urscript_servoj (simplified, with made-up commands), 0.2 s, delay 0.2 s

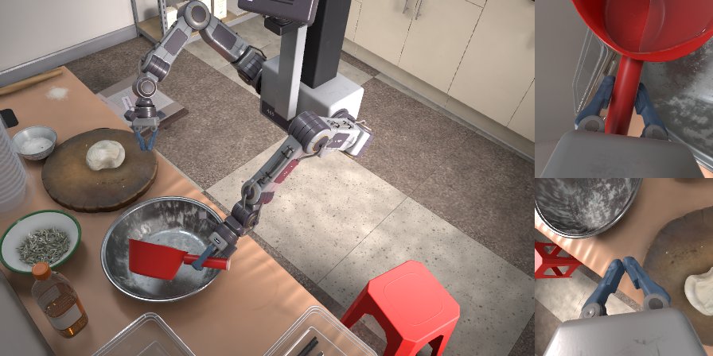R joints 149 34 14 100 3 -31 121, 482 -211 902, 39 48 -79, 73 -69 -6, 0. L joints 130 1 8 95 9 29 107, 596 199 852, 90 2 -44, -42 -28 -86, 22. Torso joints 318. Base. Camera 949 752 1897, -49 -47 -74, -73 68 6
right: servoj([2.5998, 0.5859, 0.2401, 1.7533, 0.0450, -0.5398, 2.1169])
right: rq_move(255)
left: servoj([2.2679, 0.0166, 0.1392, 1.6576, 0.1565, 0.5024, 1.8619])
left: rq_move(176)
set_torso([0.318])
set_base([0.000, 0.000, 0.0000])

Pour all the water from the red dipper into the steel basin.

left: servoj([2.2512, -0.0503, 0.1757, 1.7450, 0.3275, 0.7784, 1.9196])
left: rq_move(255)
